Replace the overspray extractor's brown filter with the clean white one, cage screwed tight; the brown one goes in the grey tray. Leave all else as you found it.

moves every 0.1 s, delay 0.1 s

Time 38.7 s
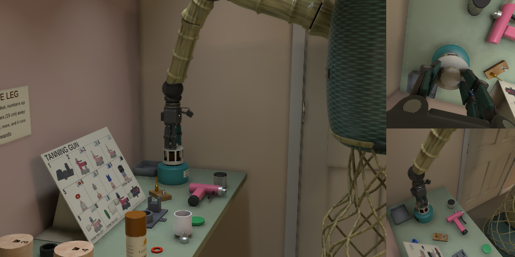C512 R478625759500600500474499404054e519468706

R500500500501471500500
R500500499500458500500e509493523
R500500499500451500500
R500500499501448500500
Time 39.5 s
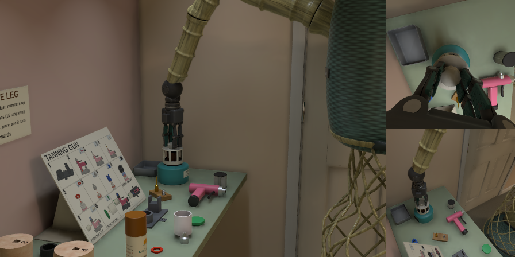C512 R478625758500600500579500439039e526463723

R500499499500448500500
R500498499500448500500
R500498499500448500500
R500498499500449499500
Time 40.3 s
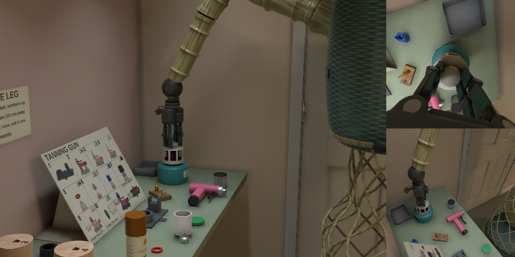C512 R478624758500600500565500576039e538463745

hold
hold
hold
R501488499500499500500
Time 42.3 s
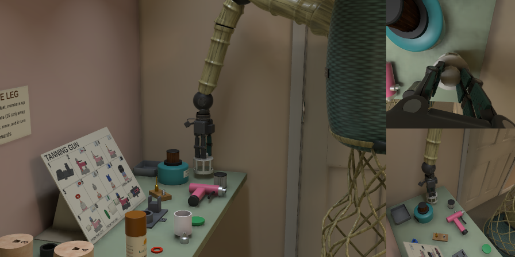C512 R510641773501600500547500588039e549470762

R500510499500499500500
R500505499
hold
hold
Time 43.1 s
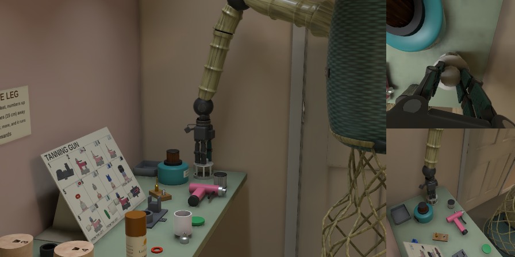C512 R510646773500600500546500589042e547475763

R500497499
R500496499
R500488499
R500479499501500501510
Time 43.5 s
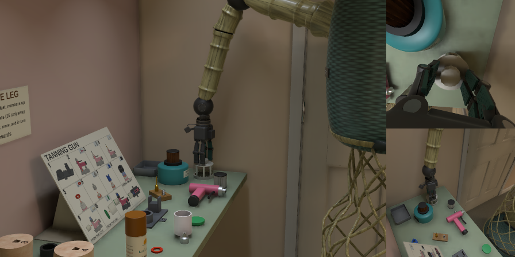C512 R510645773500600500546500589060e548473763

R498468498504500507500
R495462496507500512515
R488461489508500515500
R480467482508500515500
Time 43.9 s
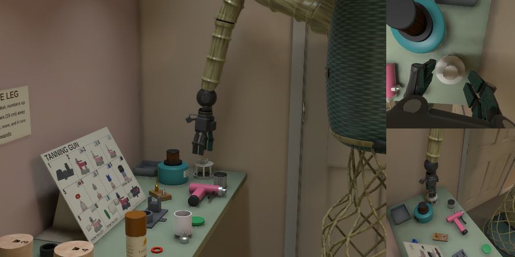C512 R509634772490599505546500589078e548461756

R472478477509500515500
R467489474509500515500
R466495473508500515500
R469496474508500515500
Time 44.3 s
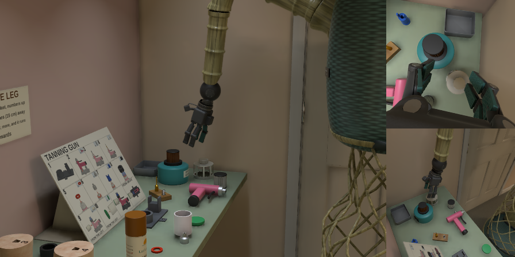C512 R496623762466592518546500589078e530454724

R476496479507500512500
R483497485505500509500
R490499492503500506500e490508477
Re495505488
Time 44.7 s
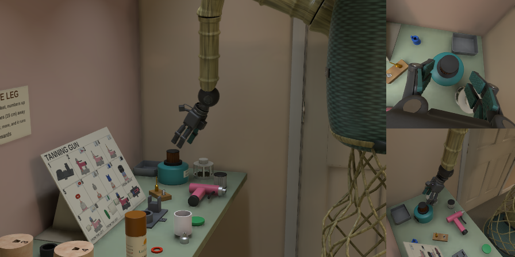C512 R487622754451584525546500589078e522458706

hold
hold
hold
hold
R495509503
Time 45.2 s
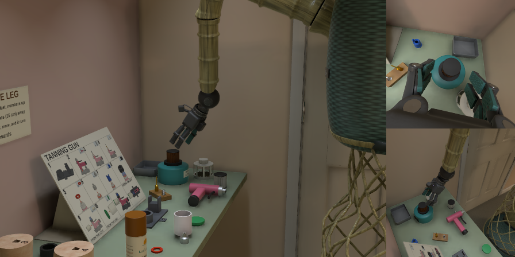C512 R487622753450583526546500589078e522459705

R489519507
R484527509
R482529510
R485524508
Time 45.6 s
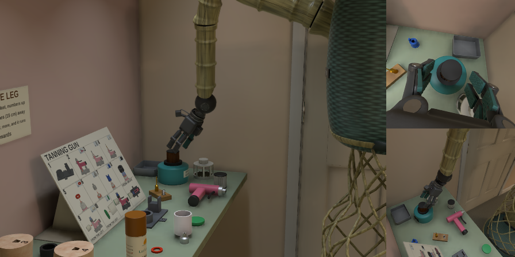C512 R481631756450583526546500589078e519470709

R490516505
R496507502
R499502500
hold
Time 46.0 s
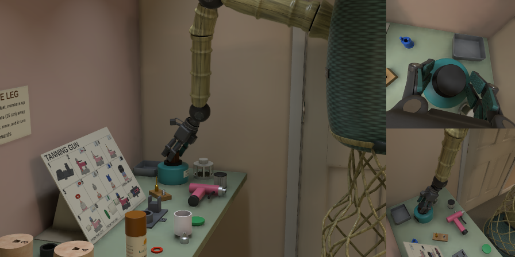C512 R478637758450583525546500589078e518474710

R500500500500500500472
hold
hold
hold
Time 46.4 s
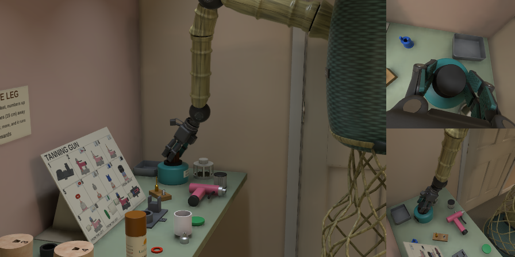C512 R478637759450583525546500589058e518475710

R500500499500500500495
hold
hold
hold
R500493499
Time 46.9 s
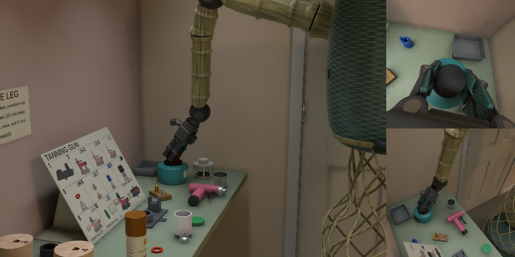C512 R478637759450583526546500589053e518475710

R499485500
R497475503500498500500
R493470508500497500500
R483479521500497500500
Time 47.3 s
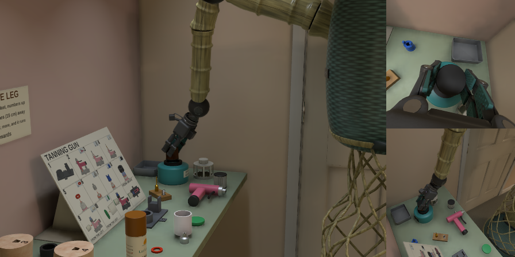C512 R476630760450583525544500590053e520469711

R471491533500497500500
R465499541500496500500
R465501541500496500500
R466501539500497501500
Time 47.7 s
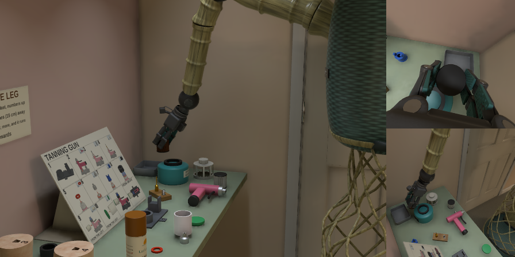C512 R464627774449583522539500592053e526467725

R468504536500497501500
R475518529500496501500
R482531521500497501500
R492532511500498501500
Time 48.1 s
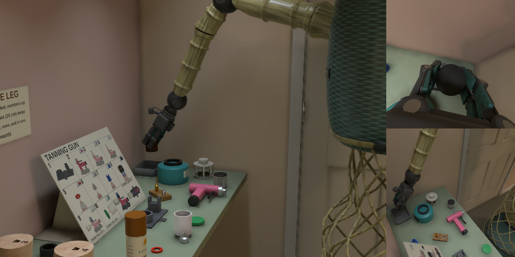C512 R450634789448583519535500594053e533482748

R497523502500498501500
R501511497
hold
hold
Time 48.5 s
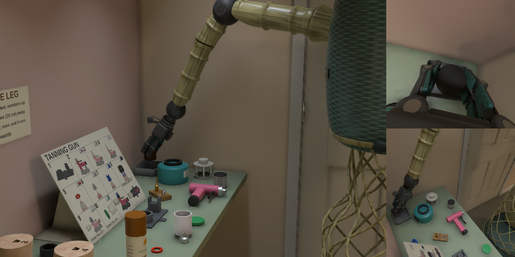C512 R450641790447583518533500594053e533489750

hold
hold
hold
R500506499
